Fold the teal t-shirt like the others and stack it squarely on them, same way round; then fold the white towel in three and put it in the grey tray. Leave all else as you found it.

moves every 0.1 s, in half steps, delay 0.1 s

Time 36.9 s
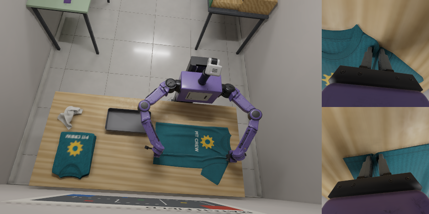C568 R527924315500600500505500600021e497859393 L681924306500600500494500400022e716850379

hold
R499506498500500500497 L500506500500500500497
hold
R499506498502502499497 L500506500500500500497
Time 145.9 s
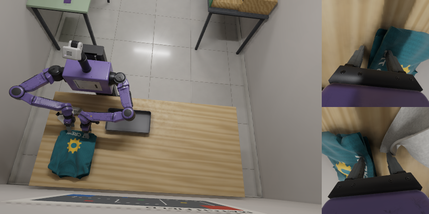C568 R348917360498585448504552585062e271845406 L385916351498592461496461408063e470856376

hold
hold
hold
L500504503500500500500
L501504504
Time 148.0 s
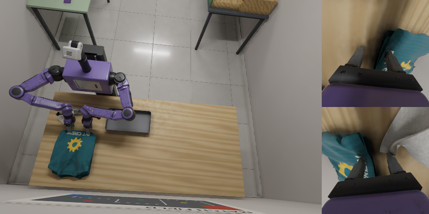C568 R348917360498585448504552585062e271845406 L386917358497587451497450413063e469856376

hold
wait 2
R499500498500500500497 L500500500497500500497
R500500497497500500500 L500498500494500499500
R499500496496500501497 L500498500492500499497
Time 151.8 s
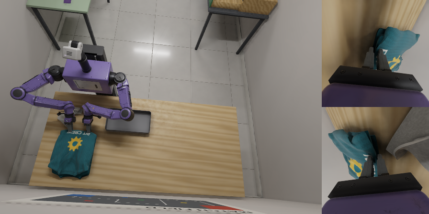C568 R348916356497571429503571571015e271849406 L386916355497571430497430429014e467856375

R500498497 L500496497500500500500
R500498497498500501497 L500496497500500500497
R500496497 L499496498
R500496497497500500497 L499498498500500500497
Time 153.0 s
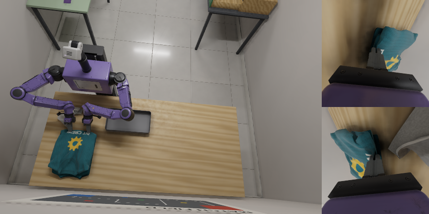C568 R348914356497570428503572570004e272848406 L386914354497570429497429430003e467855375

R500496497 L499496498e501508502
R499496498 L499496498e498504501
R499496498
hold
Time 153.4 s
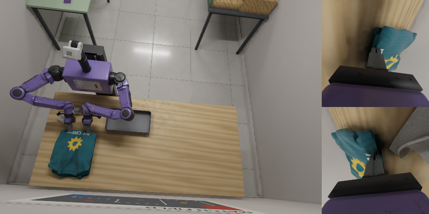C568 R348914355497570428503572570004e272848406 L386913354496570429497429430003e467855375

hold
hold
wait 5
R500500500498500501490
hold
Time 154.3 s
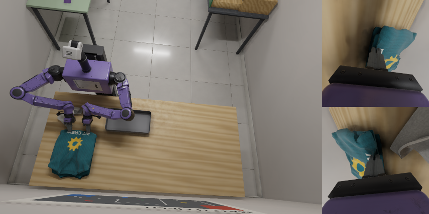C568 R348913355497570428503572570004e271847406 L385913353496570429497429430003e467855375

hold
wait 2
L500500500499500498500
hold
hold
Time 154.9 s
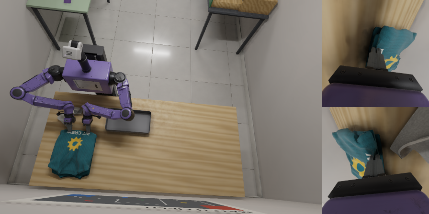C568 R348913355496569428503572569004e272847406 L385913353496570429497429430003e467855375

hold
R501498502502500499500 L501496502
R501494504 L501494504503500500500
R501490509 L501490509
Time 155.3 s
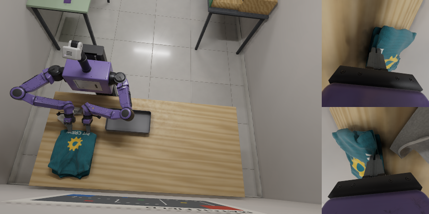C568 R348913355496569428503572569004e272847406 L385913354497570428497428430003e467855375

R501488512504500499500 L501488512504500499500
R500486517 L502484516504500499500
R500484520507500500500 L501484519504500499500
R501484522e491496509 L501484522506500501500
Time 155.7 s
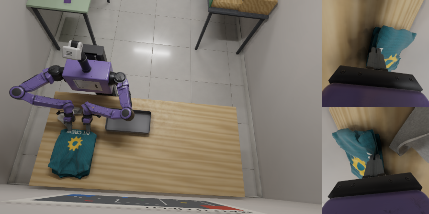C568 R348911357497571429503571571004e271846407 L386911355497571430497430429003e467854375

R501484522506500501500 L500486524
R502490516 L500486524506500501500
L500488524e497496500
R501498504 L500492517
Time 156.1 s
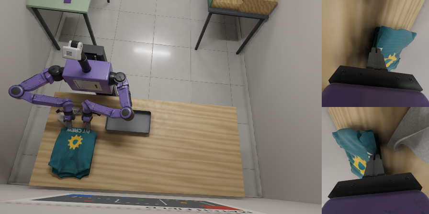C568 R348909360497572431503569572004e270846408 L386909359497573432497432427003e467852375

hold
hold
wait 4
R500496500 L501496502
R500486500e500488500 L501486502e500486500
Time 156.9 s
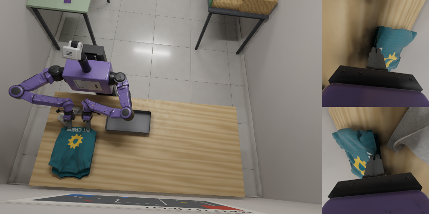C568 R348909360497573431503569573004e270845408 L386908360497574432497432427003e467852375

R500472500e500472500 L501472502e500472500
R501454502e500456500 L500454500e500456500
R501440502e498446501 L501440502e500444500
R501434502e498440501 L500434500e500438500
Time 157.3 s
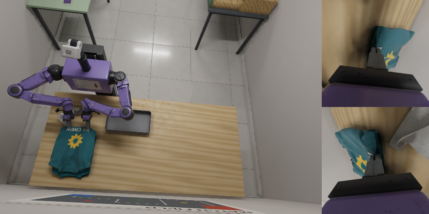C568 R348905360497573431503569572004e270842408 L386904361497574432497432426003e467849375

R500434500e498436501 L500432500e500434500
R500438500e500438500 L500438500e497438500
R500440500e500440500 L500440500e497440500
R500442500e500442500 L501442502e497442500
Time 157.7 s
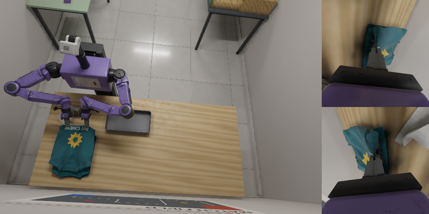C568 R348895360497573431503569573004e270833408 L386893360497574432497432427003e467839375

R500442500e500444500 L501442502e500444500
R500442500e500442500 L501442502e500442500
R500444500e500444500 L500444500e500444500
R500446500e500446500 L500448500e497446500
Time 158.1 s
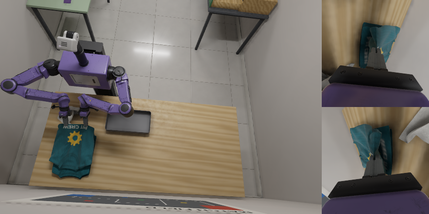C568 R348886360497573431503569573004e270824408 L386884361497574432497432427003e467830375

R501448502e499446498 L500448500e499448498
R501448502e499446498 L500448500e500448500
R501454502e500448497 L500452500e498450501
R500466500e499462498 L501466502
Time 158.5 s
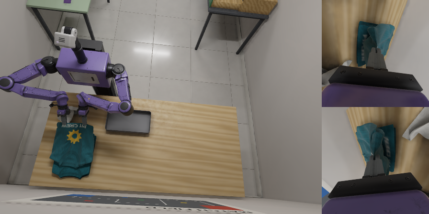C568 R348877360497573431503569573004e270816408 L386876360497574432497432427003e467822375

Re503478498
hold
R500496500 L500496500
hold
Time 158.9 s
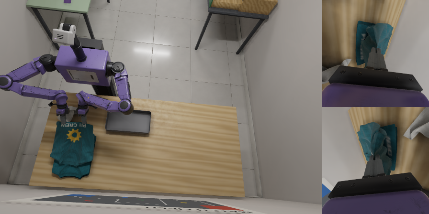C568 R348875360497573431503569573004e270811408 L386874361497574432497432426003e467817375

hold
hold
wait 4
R499492496503500500500 L499492496502500499500
R499482491504500499500 L499482491504500499500
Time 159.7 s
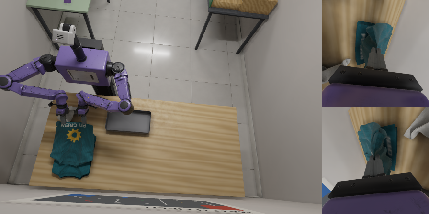C568 R348874360497573431503569573004e270811408 L386873360497574432497432426003e467817375

R497468482507500500500 L496468481507500500500
R495456476512500499500 L496458474512500499500
R495442469514500499500e497476510 L495446466514500499500e512476503
R495432466516500498500e498462511 L497436462516500498500e512474503
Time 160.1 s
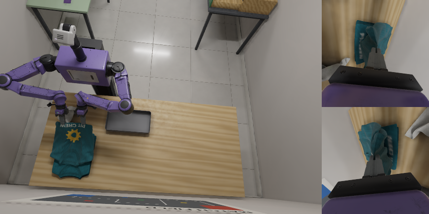C568 R348871358497575434503566575004e270808409 L385870358497576435497435424003e468815375

R495426466517500500500e500460507 L497430462517500500500e510472507
R496424468519500499500 L497428462517500500500e511468505
R499422471519500499500 L498426467517500500500e508466504
R501420474519500499500 L500424470516500498500e502468503
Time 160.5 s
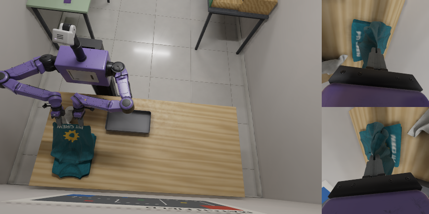C568 R347860353497581441503559580004e270803410 L385860352497581442496442419003e470810376

R501420477519500499500 L501422474516500498500
R503420480519500499500 L502422479516500498500
R504420485519500499500 L503422483517500500500
R506420491519500499500 L503420488519500499500e495458506
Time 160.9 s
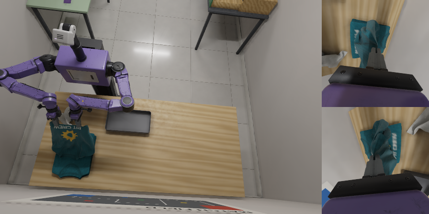C568 R347848349498586449504551586004e271796410 L385848348498586449496449414003e470805377

R505418494520500500500 L506418491522500499500e493456508
R506416495522500499500 L505416494522500499500e490458507
R508414497522500499500 L507416492522500499500e489454508
R510414497523500498500 L508416494523498501500e487454509
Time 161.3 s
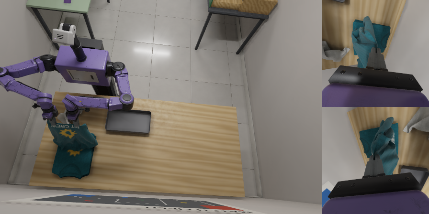C568 R348836347498591459504541591004e275790409 L386836346499591459496459409003e469798378

R510414497523500498500 L509414496523498501500e484450512
R510414497524500500500 L510414497524500500500e482450513
R512416499523500501500 L512414499523500498500e481450514
R514416499523500501500 L512416499523500498500
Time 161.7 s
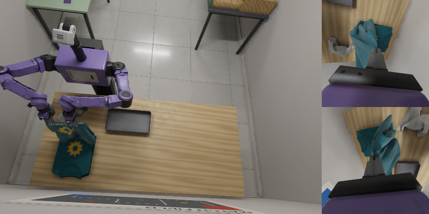C568 R349823347499595470504530595004e280783408 L387823345499595470496470405003e467791379

R518420501522500499500e549458489 L516418501522500499500
R521422505522500499500e552458489 L518422504520500500500
R526424508519500499500e554460493 L525424507520500500500
R533424511519500499500e559456496 L533426511519500499500
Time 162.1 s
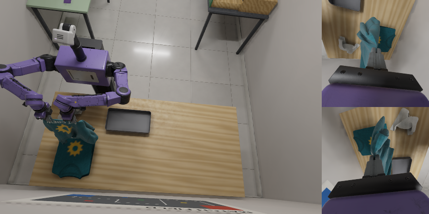C568 R351812347499598481504519598004e287776406 L389812345500598481496481402003e464783382

R539426516517500500500e563454498 L539426516519500499500
R544428520517500500500e567454500 L544428520517500500500
R547434523516500501500e566458502 L547434523514500499500
R545442524514500499500 L544442523514500499500
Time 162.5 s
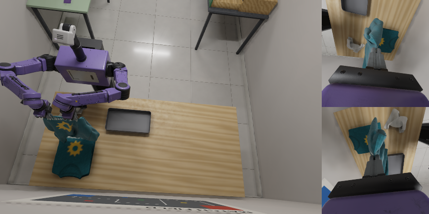C568 R357799349500600492504508600004e297769406 L394799347500600492496492400003e464776386

R539454519512500499500 L537454520512500499500e510458535
R529466516509500499500 L529464516510500500500e508464531
R517480510 L517478510
hold
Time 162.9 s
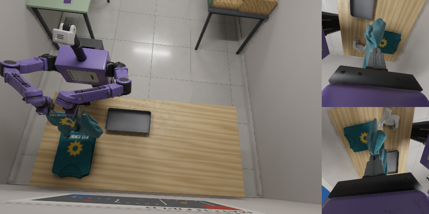C568 R364791352500600499504501600004e305764406 L401791350500600499496499400003e466770391

hold
R500498500
hold
hold
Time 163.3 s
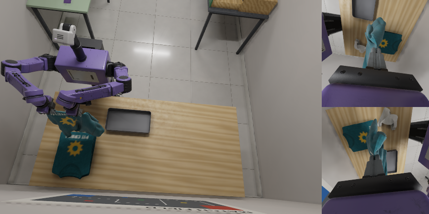C568 R364789353500600500505500600004e306763406 L402789351500600500495500400003e466768392

hold
hold
hold
hold
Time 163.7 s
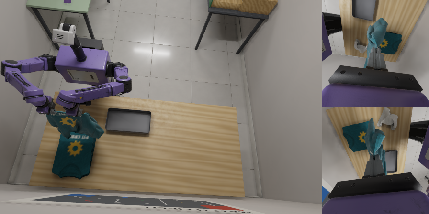C568 R364789353500600500505500600004e307763406 L402789351500600500496500400003e466768392

hold
hold
hold
hold
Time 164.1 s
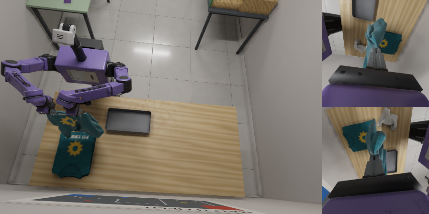C568 R364789352500600500504500600004e307763406 L402789351500600500495500400003e466768392

hold
hold
hold
hold
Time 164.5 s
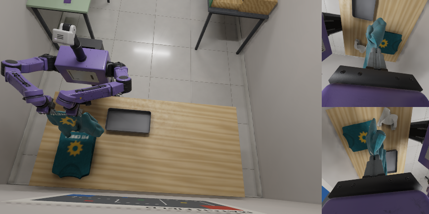C568 R364789353500600500505500600004e307763406 L402789351500600500495500400003e466768392

hold
hold
hold
hold
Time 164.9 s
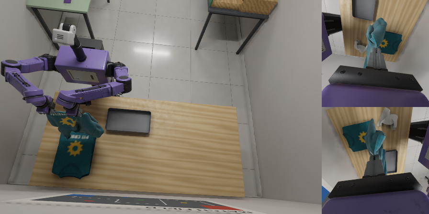C568 R364789353500600500505500600004e307763406 L402789351500600500495500400003e466768392

hold
B499500501
B493500510
B480500527
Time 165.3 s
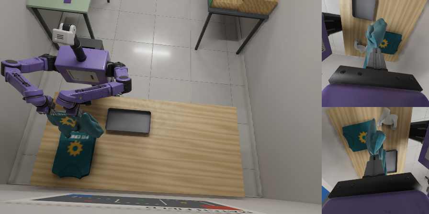C568 R364789352500600500504500600004e307763406 L402789351500600500496500400003e466768392

R504498505 B466499547
L508494514 B456498561
R511492519 L510492520 B453497567
B454497563
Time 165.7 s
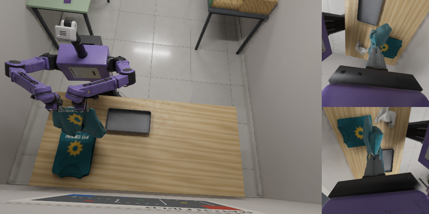C568 R377790360501600501494500600004e314763409 L414790363500600501506501400003e474768412

L498500501500498500500 B462498552
L493502490 B474499533
R489504485 B489500515
R492504486 L494504485502500499500 B497500506
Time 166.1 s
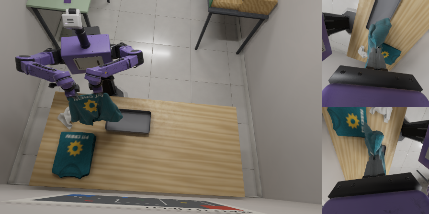C568 R394789379500600499479501598004e324763414 L430789387500600499522500402003e481768442

B499500510
L501502494 B497500520
B496500530
B495500538
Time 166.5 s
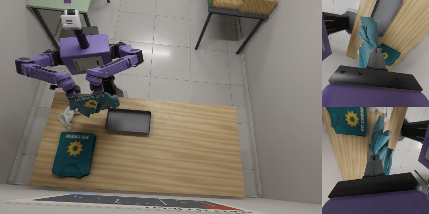C568 R396790377501600500476500597004e325763413 L432790386500600501525501403003e482768445

L503496508 B494499546
R502500499 B492499553
B491499559
B491499565
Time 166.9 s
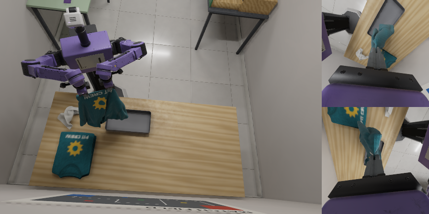C568 R410789383500600500464500593004e335763409 L444789396500600500536500407003e487768460

B490499571
R502498506 L502498506 B489499577
B488499581
B488499584
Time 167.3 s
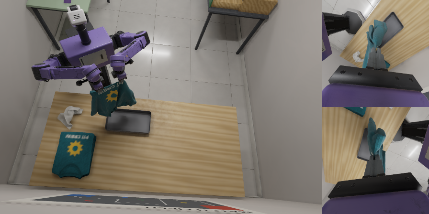C568 R430790392500600500447500585004e352763404 L461789412500600500553500415003e491768483

B487499587
B487499589
B487499591
R500498503 B487498591
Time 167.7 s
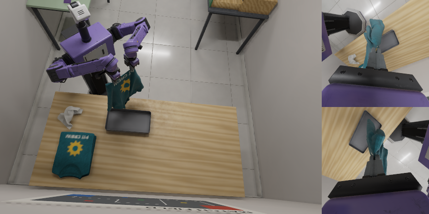C568 R451790410500600500428500570004e373763403 L477789437500600500572500431002e489768513

B487498591
B487498589
B488498586
B488499583
